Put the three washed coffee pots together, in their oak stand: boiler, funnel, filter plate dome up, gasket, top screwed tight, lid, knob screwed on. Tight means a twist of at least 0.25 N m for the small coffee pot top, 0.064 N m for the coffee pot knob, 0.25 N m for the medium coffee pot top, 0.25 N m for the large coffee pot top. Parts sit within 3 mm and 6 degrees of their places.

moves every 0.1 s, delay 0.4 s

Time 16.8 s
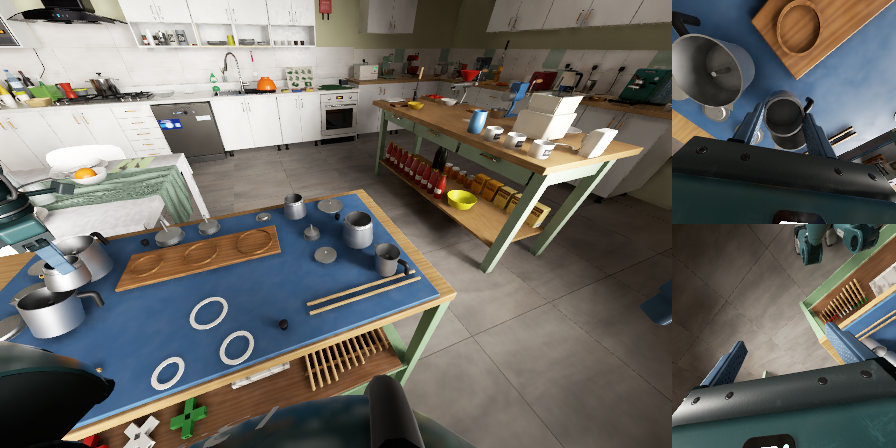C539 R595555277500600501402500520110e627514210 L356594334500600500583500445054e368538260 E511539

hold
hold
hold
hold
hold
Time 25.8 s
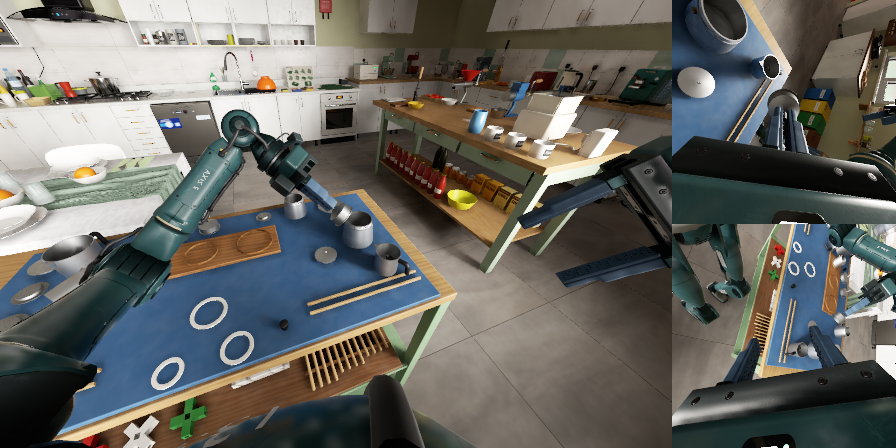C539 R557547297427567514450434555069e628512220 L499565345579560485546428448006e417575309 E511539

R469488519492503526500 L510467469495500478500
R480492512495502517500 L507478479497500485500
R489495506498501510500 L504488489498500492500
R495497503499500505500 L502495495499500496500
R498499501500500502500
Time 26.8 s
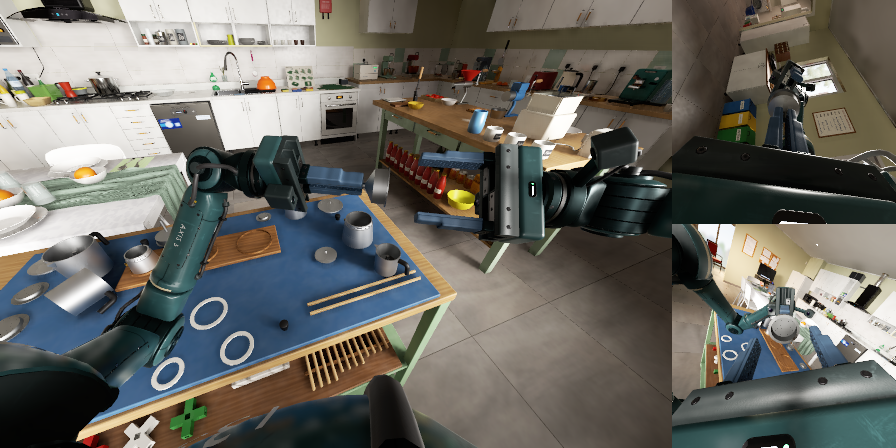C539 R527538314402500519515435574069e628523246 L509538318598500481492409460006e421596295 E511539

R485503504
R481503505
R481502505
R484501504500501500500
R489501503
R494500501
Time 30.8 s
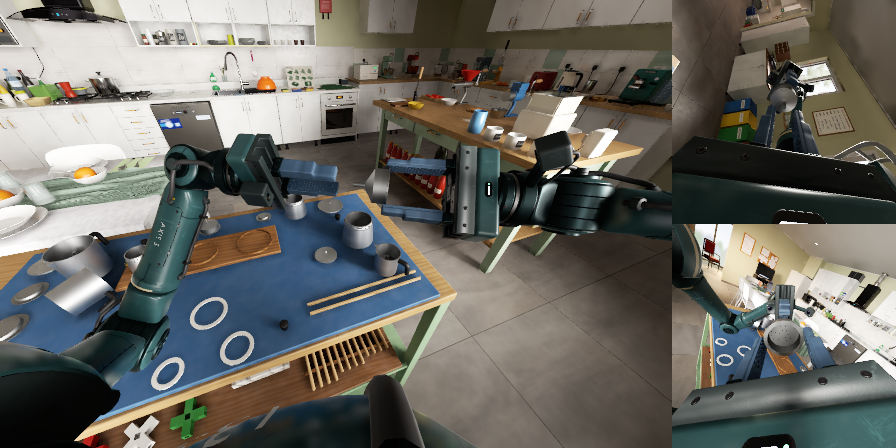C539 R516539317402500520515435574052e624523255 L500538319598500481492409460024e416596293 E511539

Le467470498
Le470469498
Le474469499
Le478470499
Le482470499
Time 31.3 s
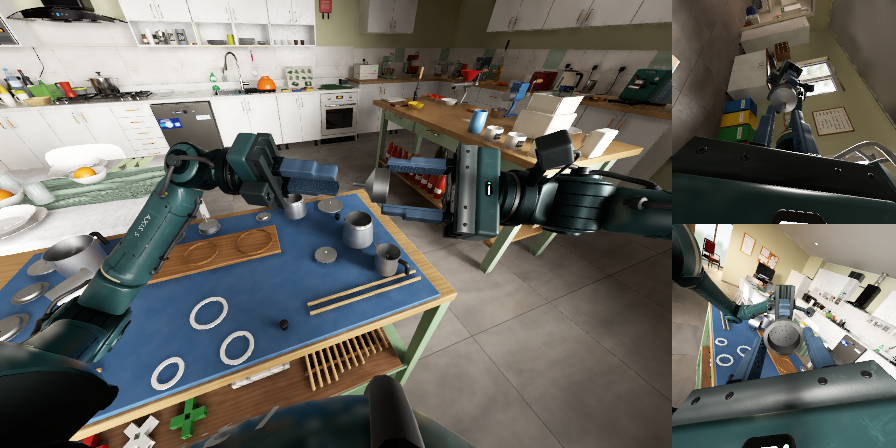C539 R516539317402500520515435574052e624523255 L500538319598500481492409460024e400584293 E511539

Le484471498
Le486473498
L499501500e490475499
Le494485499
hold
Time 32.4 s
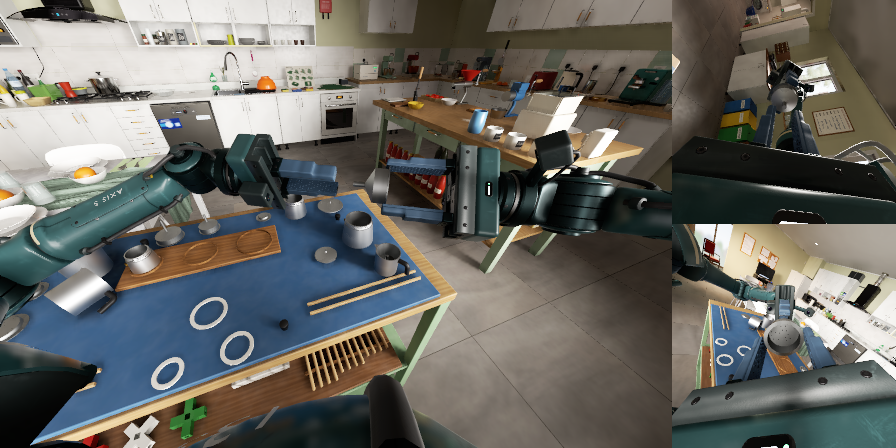C539 R516539317402500520515435574052e624523255 L500538320598500481492409459024e386561292 E511539

B500506548
B499507556
B499509565
B499510571
B499510575
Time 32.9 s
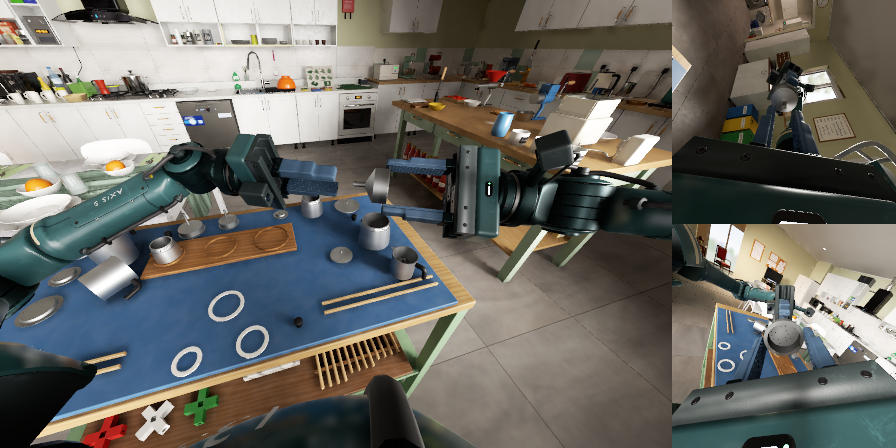C539 R516539317402500520515435574052e624523255 L500538320598500481492409459024e386561291 E511539

B499510578
B499510580
B499510579
B499510576
B499510572
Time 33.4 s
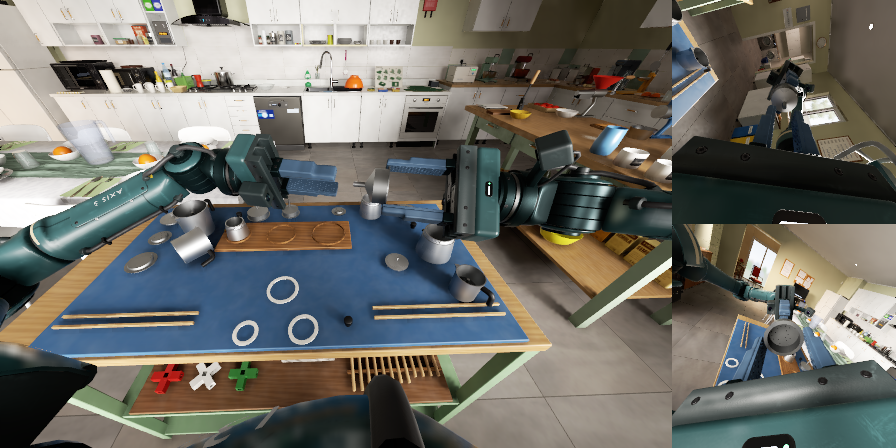C539 R516539317402500520515435574052e624523255 L500538320598500481492409459024e386561292 E511539

B499509567
B499508559
B500507549
B500505539
B500503529
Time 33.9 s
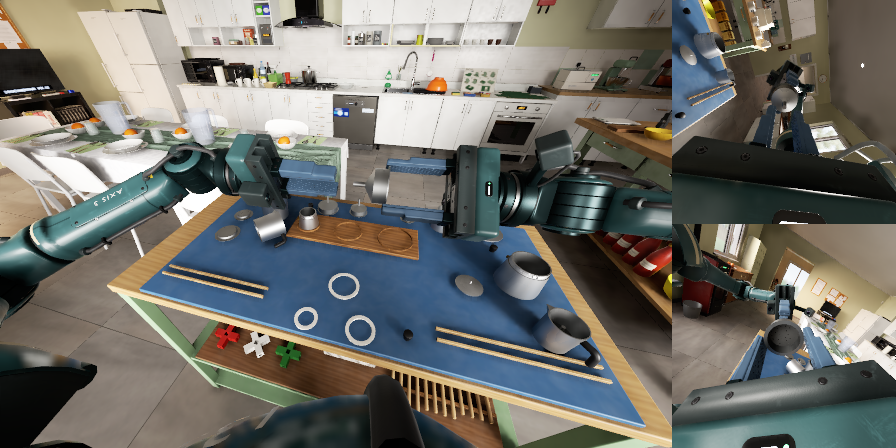C539 R516539317402500520515435574052e624523255 L500538320598500481492409459024e386561291 E511539

B500502518
B500501508
B501501508
B502502517
B503503529
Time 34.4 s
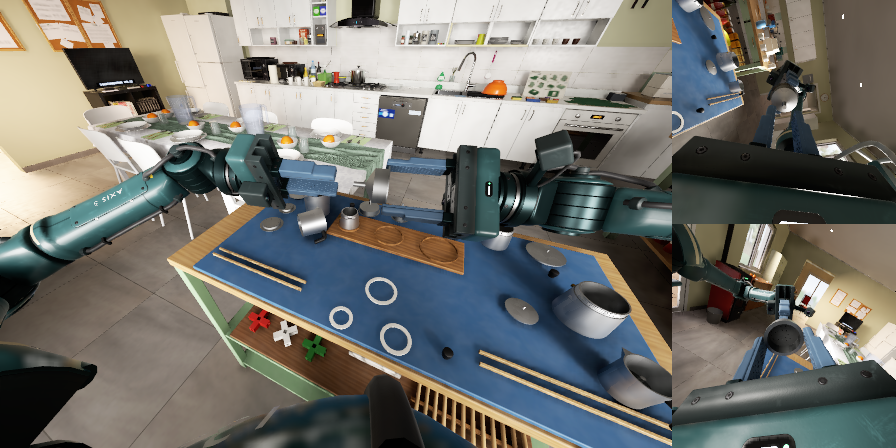C539 R516539317402500520515435574052e624523254 L500538320598500481492409459024e387561292 E511539

B503504541
B504505551
B505506560
B506507567
B506507573
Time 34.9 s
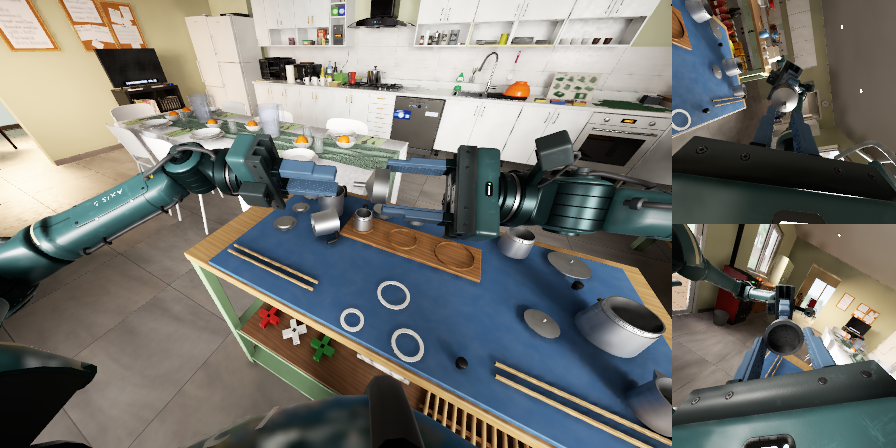C539 R516539317402500520515435574052e624523255 L500538319598500481492409459024e386561292 E511539

B507508578
B507508580
B507508579
B506508578
B506508575
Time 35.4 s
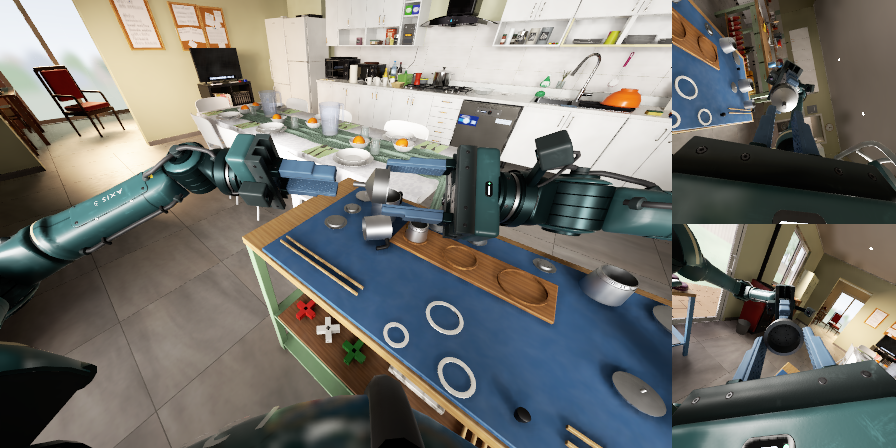C539 R516539317402500520515435574052e624523255 L500538320598500481492409459024e386561292 E511539

B506507571
B506506565
B505505557
B504505548
B503504539
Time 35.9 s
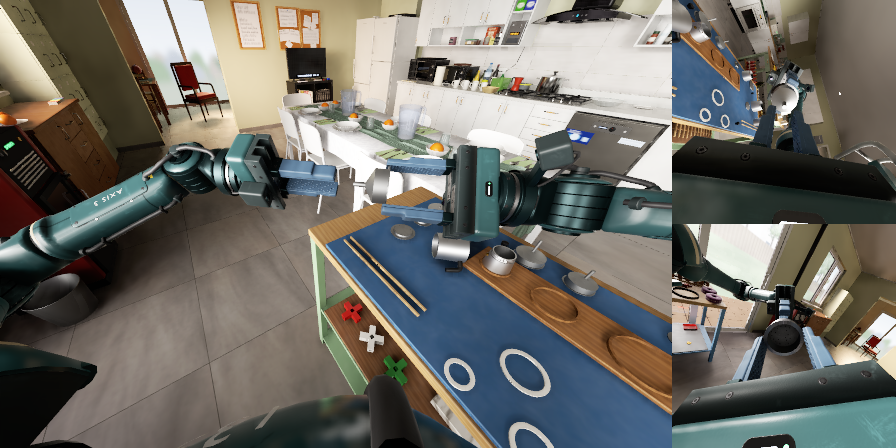C539 R516539317402500520515435574052e624523255 L500538320598500481492409459024e386561291 E511539

B502503527
B501501516
hold
hold
hold
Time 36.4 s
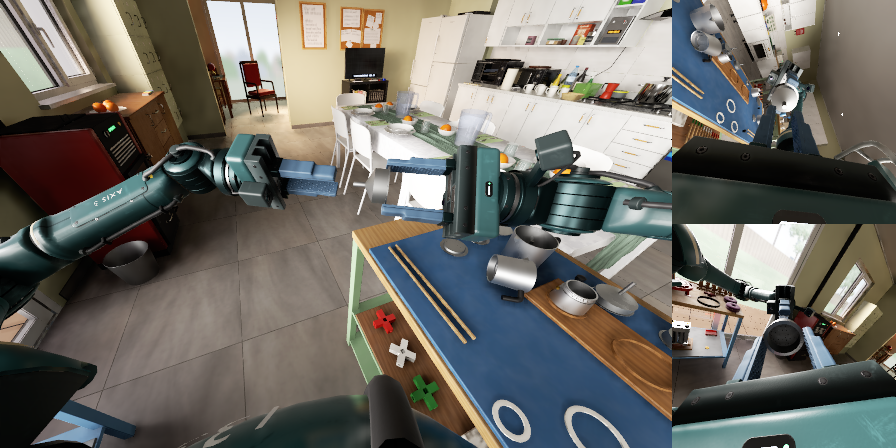C539 R516539317402500520515435574052e625523253 L500538319598500481492409459024e387561293 E511539

hold
R507502500498500497500 L494502500501500505500
R517506500495500494500 L486506499502500511500
R533513500491501489500 L472511498504500521500
R546520500488501485500 L460517498506500530500
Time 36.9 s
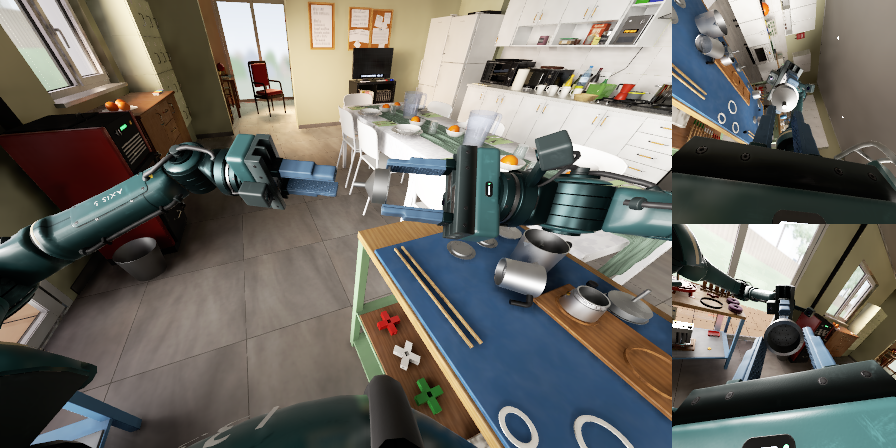C539 R516539317402500520515435574052e624523255 L500538320598500481492409459024e386561292 E511539

R556526500485502482500 L448521499507500538500
R562530501484503479500 L440523499508500543500
R565531501484504478500e493475482 L436523499508500544500
R567532501483505478500 L434522499508500545500
R566531500484506478500 L435520500508500545500
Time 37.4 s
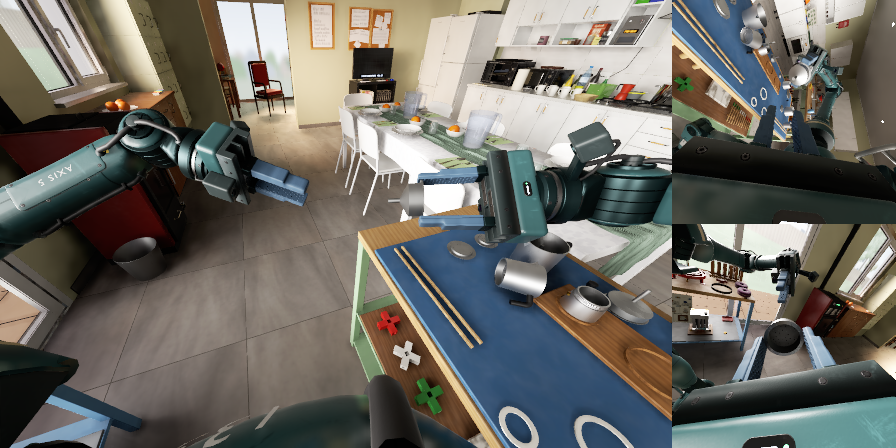C539 R532545317404520520506444583052e625516246 L487543319592535482524415453024e380552287 E511539

R566531501485507478500 L437518500508501543500
R568531501485508477500e487480506 L444514499507501538500
R568531500486508477500e485481511 L456510499505501530500
R568530500487509477500 L472506500503500520500e499491498
R568530500488510477500e493496513 L485504500501501511500e498489496
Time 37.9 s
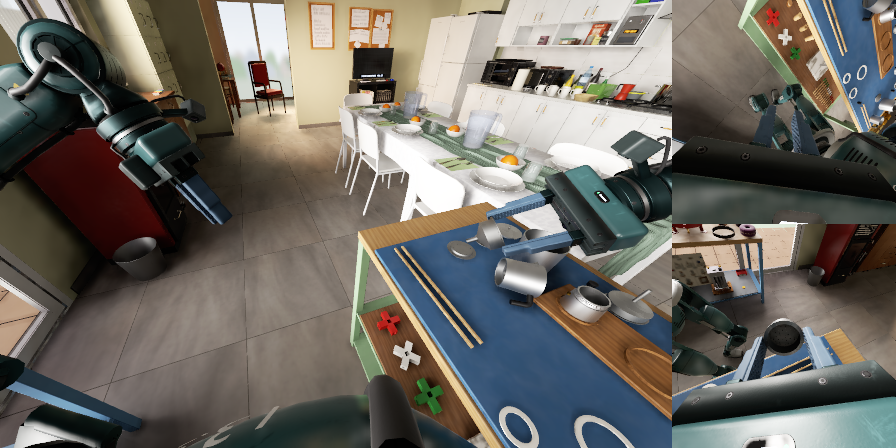C539 R567561317421559517498471596052e623505237 L453554318539592493575464444024e378542285 E511539

R569529500489511477500e498503512
R570529499490512477500e499507514 L498501500500500502500
R570528500491512476500e500509515 L500500500
R567527501492511476500e500511517
R558523501494510479500e501512515
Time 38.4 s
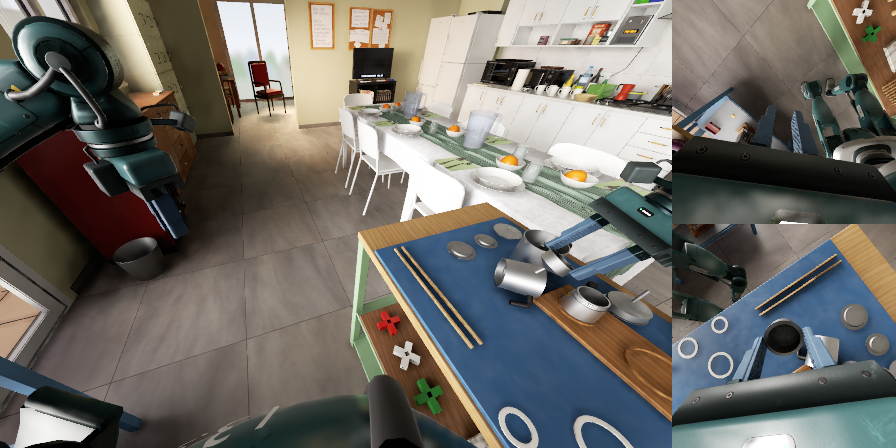C539 R604577316454588510509494599052e617498242 L436559318501600500582499442024e378538284 E511539

R547518500496508484500e500510513
R531511500498505489500e499506510
R517506501499503493500
R507503501
hold
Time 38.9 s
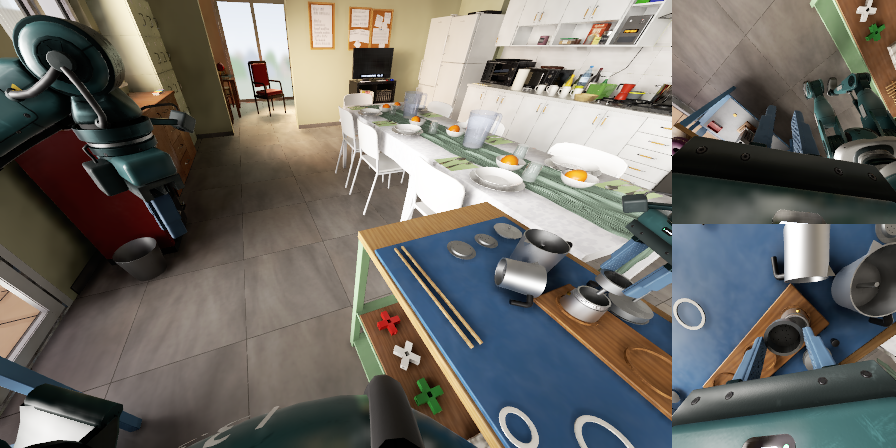C539 R637589315492600501528501596052e618504249 L436559318500600500582500442024e378537284 E511539

hold
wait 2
R496503503
R492507506
R489512507e501506506
R490515507e504510504
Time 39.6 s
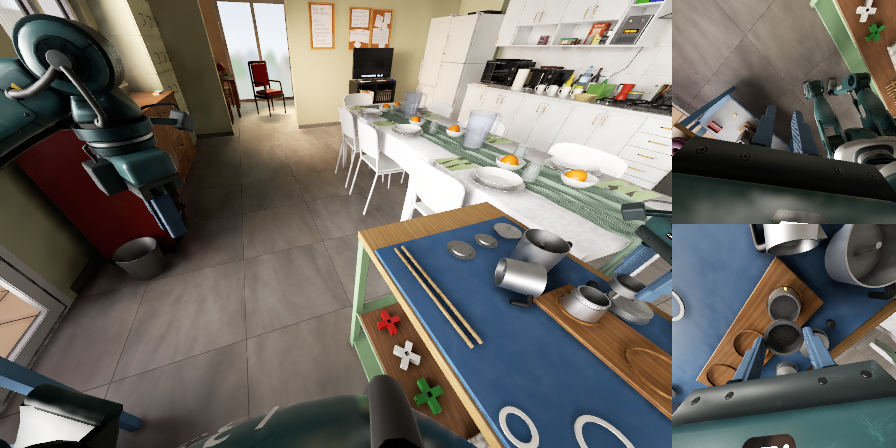C539 R644592315500600500532500595052e618505252 L436558318500600500582500442024e378537284 E511539

R494514504
R498509502
R500504500
L500500500
hold
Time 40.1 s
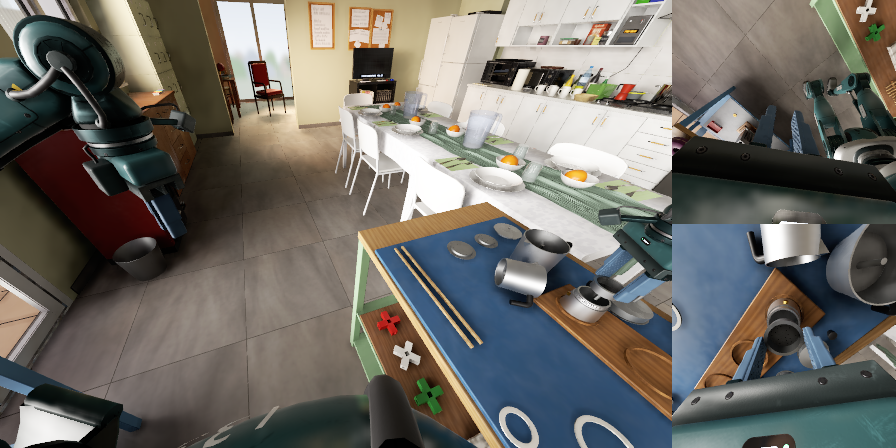C539 R640597318500600500532500595052e618508254 L436559318500600500582500442024e378537284 E511539

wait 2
R498502501
R497503501
R497505500
R499505500
R500507500
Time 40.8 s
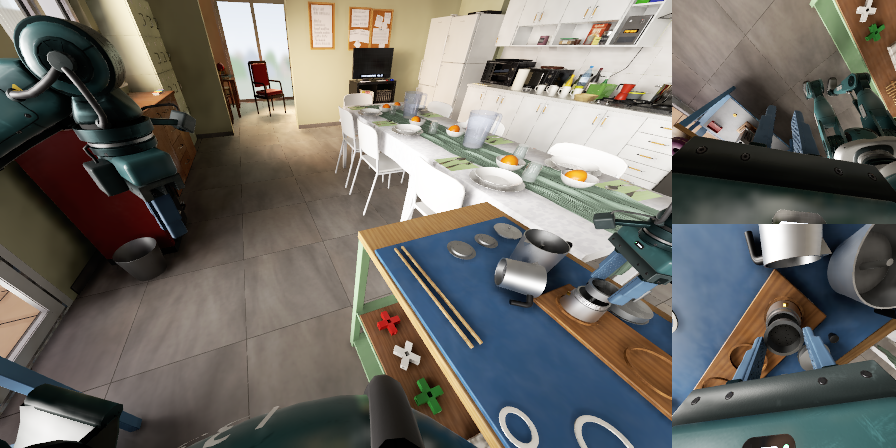C539 R640599318500600500532500595052e618509255 L436559318500600500582500442024e378537284 E511539

R500509500
R500510500
R500509500
R500506500
hold
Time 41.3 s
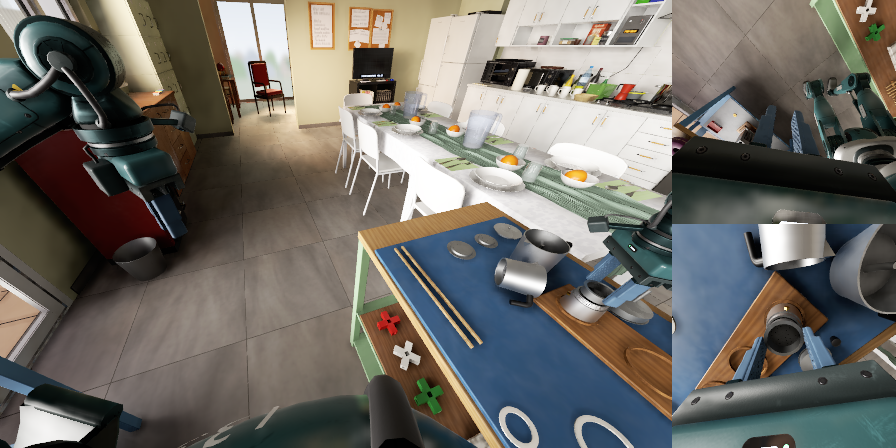C539 R639602319500600500532500595052e618510256 L436559318500600500582500442024e378537284 E511539

hold
hold
hold
R500500500500500500513
hold
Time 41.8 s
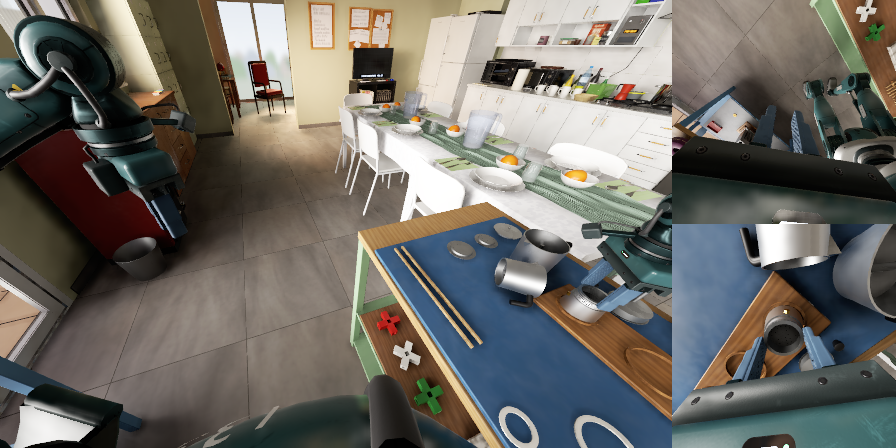C539 R639605319500600500532500595052e619512257 L436559318500600500582500442024e378537284 E511539

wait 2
R501499500
R501493499
R503486497500501500500
R509485490500502500500
R517489481500503500503
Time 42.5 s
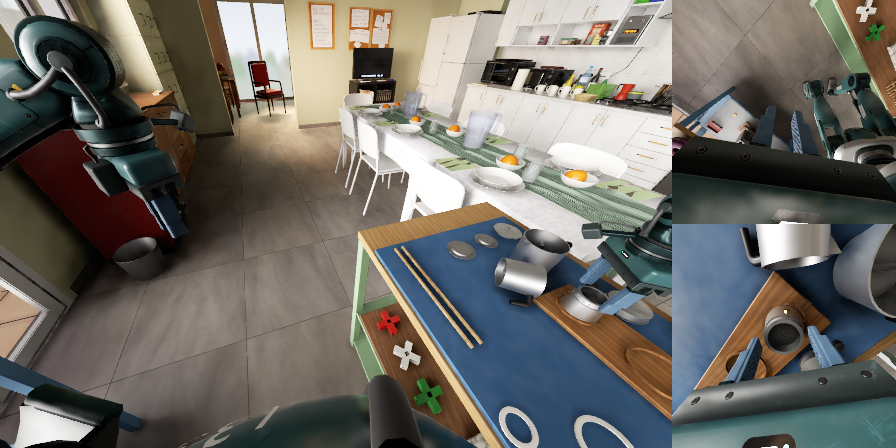C539 R639605319500600500532500595065e619512257 L436559318500600500582500442024e378537284 E511539

R528495469500505500500
R536500459500507500500
R542503452499509500500
R544504450499509500500
R544504451500509500500
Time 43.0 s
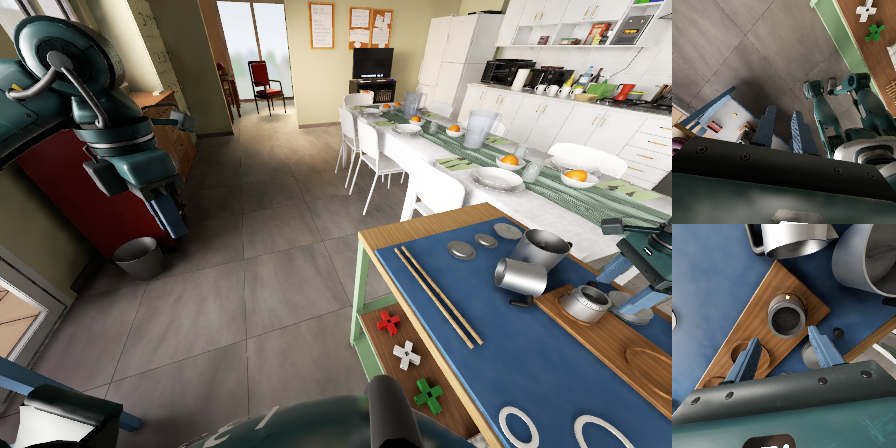C539 R643600314500600500534500594068e620509251 L436559318500600500582500442024e378537284 E511539

R546506450500509500500
R544511451500508500500
R544516451499508500500e508519481
R544520452499509500500
R543520454499509499500
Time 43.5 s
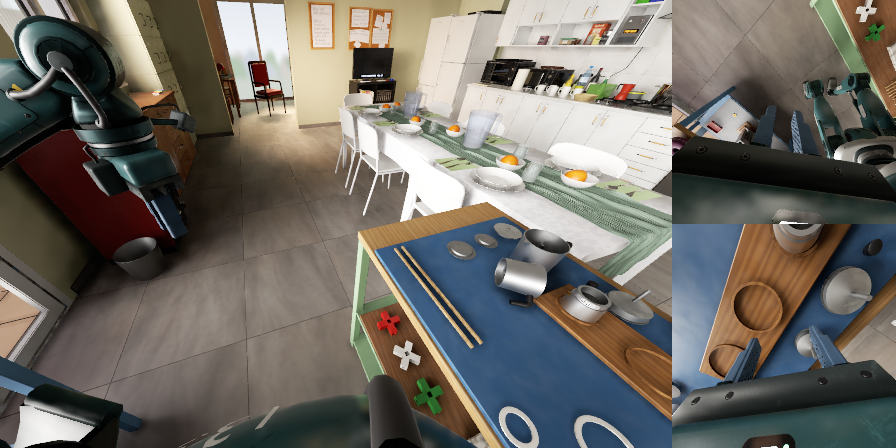C539 R665601289500600500549500587068e628513232 L436559318500600500582500442024e378537284 E511539

R537518460500507499500
R530514468500505499500
R520509478500504500500
R511505488
R505502495499501499500
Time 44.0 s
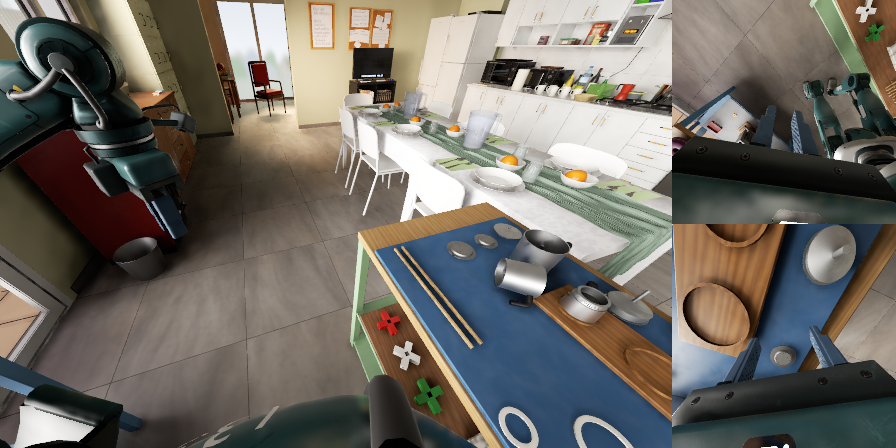C539 R688609263499600500562500579068e632525221 L436559318500600500582500442024e378537284 E511539

hold
hold
hold
hold
R499505499
